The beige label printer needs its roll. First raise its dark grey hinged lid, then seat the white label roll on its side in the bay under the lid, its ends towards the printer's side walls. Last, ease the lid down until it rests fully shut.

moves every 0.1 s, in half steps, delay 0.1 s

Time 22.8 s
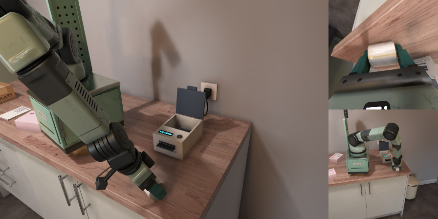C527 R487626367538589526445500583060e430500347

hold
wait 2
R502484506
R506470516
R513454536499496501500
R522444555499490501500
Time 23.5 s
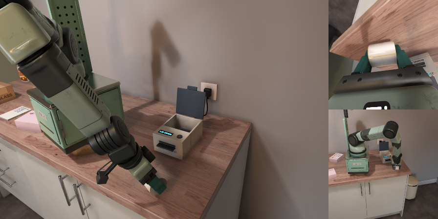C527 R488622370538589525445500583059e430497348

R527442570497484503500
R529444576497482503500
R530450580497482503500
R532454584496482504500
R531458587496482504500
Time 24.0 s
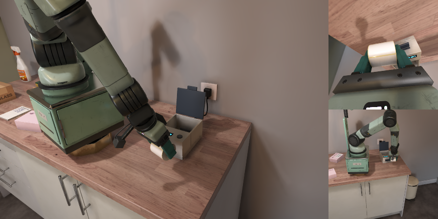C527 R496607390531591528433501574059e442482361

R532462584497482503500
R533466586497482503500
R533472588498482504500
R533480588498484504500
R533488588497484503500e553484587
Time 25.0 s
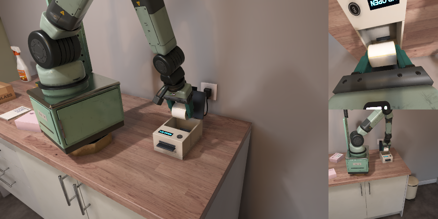C527 R512601432518594529415500553059e471471400

hold
hold
hold
R500516500
R500536500
R500554500
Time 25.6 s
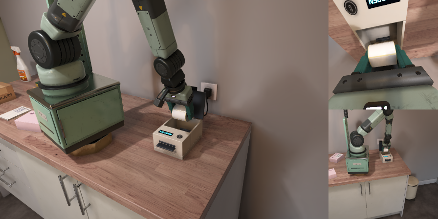C527 R512604433518594529415500553059e473474398

R500564500
R501558501
R501542501
R501526499
R500518497
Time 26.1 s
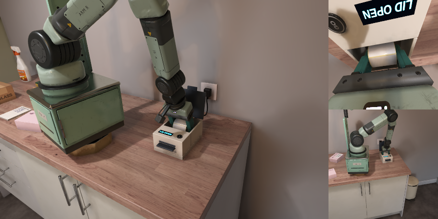C527 R512619433518594529415500553059e481488392

R499510499
R500502500
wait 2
R500500500500500500510
R500500500500500500509
hold
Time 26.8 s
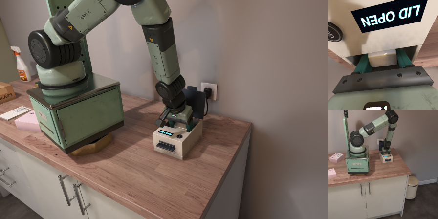C527 R513621433518594529415500553059e482491391

hold
hold
hold
R499482499
R499460499
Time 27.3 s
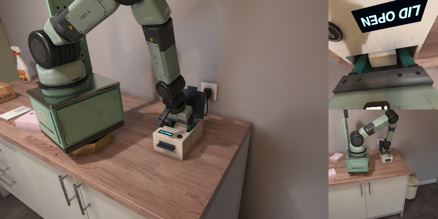C527 R512621433518594529415500553068e482491391

R501432499496500501500
R503414503491500505495
R505404506487500509500
R509398510484500512500
R513398518479500513500
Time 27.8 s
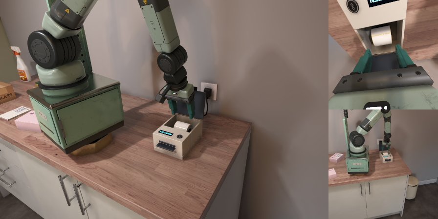C527 R513600433514597522415500553063e474471408

R515400526478500514500
R522406537478500514500
R528420544479500513500
R533444556481500512500
R533474559484500509500e509518564
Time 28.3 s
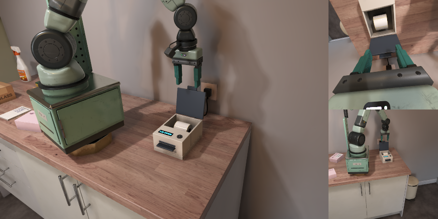C527 R519575443502600504415500553063e461458440

R526504544490500506500
R513522523
R505520509
hold
hold
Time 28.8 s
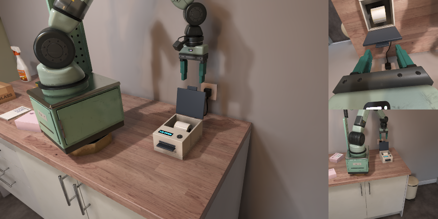C527 R524576451498600497416500554063e465462450

hold
R500516497
R500530497
R499534499
R500528500
R500516500
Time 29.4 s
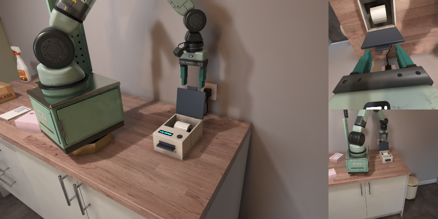C527 R524582450498600498415500553063e467464450

hold
hold
R500500500499500499472
hold
hold
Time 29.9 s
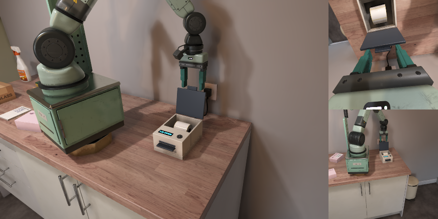C527 R524583450499600497415501553063e468465450

hold
hold
hold
hold
R500500500500500500495
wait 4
R492496488506500498500
R483492472510500494500
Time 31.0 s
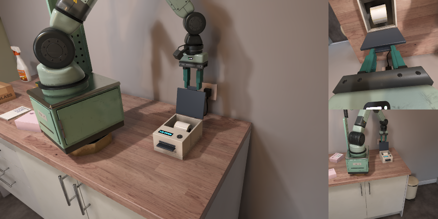C527 R524583450499600497415501553040e468465450

R470494451518500490500
R461498438521498487500
R458510431522498486500
R459520432524500484500e487490394
R464530441522500486500
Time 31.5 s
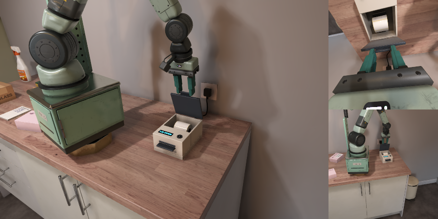C527 R515583436511598517415500553040e463458431

R469536450519500488500
R473542454519500488500
R476550460519500488500
R480554465519500488500
R485554474518500490500
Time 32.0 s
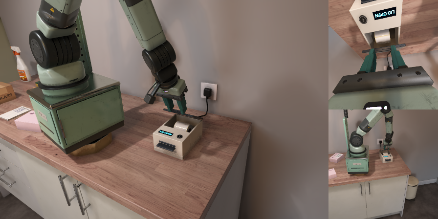C527 R507594424523590536415500553040e461466394

R487552479515500490500
R492544485512500492500
R495532491509500495500
R498522494503500497500
R499518496501500499500
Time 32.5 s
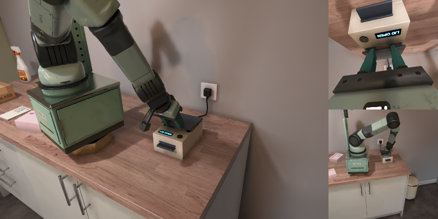C527 R505605420531582549415500553040e453488363

R499516496501500499500
R499516496
hold
hold
hold
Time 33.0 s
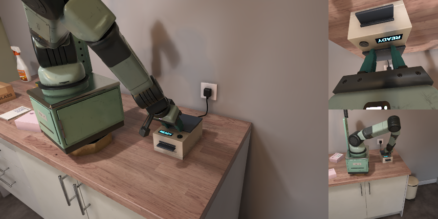C527 R504607420532580551415500553040e451493358

R500504497
R500500497496500504517
R500498497
hold
hold
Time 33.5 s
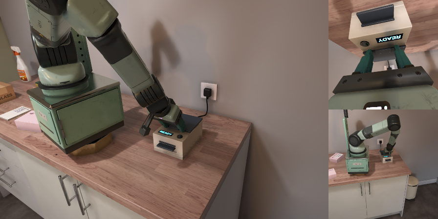C527 R505607419531581550415500553057e452492360

R499498499
R495488494
R490472485499500501537
R485450474
R478432466e459420541
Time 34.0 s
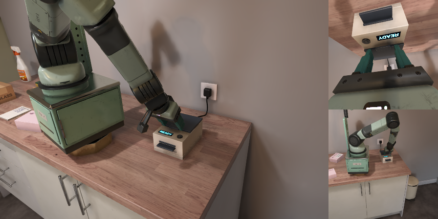C527 R503603417530582549415500553058e451487362

R477424465e453414552
R479426468e455422555
R486444475e466446543
R492464485e478466530
R496484493e491486514
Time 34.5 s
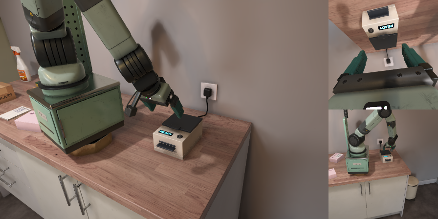C527 R498585409530582548415500553094e440467375

R499496499e497496503
hold
hold
hold
hold
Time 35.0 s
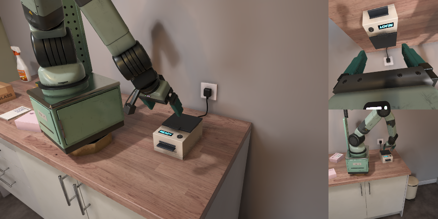C527 R498584409530582549415500553094e439465377

hold
hold
hold
hold
hold
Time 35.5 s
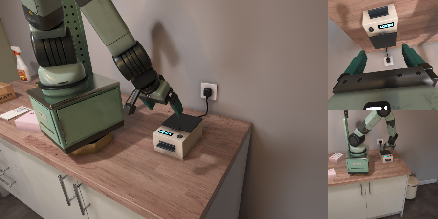C527 R498584409530582549415500553094e439465377

done
